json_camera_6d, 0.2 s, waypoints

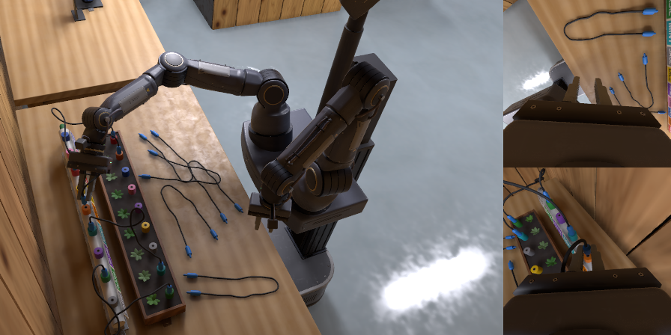R -474 82 1367, -16 99 -2, -99 -16 -4, 13. L 36 167 1370, -13 63 76, -98 -18 -2, 28. Base. Camera 1326, 13 -63 -76
{"right": {"position": [-0.474, 0.082, 1.367], "rotation": [0.039, -0.014, -0.999, -0.986, -0.164, -0.037], "gripper": 0.013}, "left": {"position": [0.036, 0.167, 1.370], "rotation": [-0.119, 0.753, -0.648, -0.984, -0.176, -0.025], "gripper": 0.028}, "base": [0.000, 0.000, 0.000]}

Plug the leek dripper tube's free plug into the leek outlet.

{"right": {"position": [-0.474, 0.089, 1.376], "rotation": [0.041, -0.012, -0.999, -0.986, -0.162, -0.038], "gripper": 0.000}, "left": {"position": [0.036, 0.167, 1.370], "rotation": [-0.118, 0.753, -0.647, -0.984, -0.176, -0.025], "gripper": 0.028}, "base": [0.000, 0.000, 0.000]}
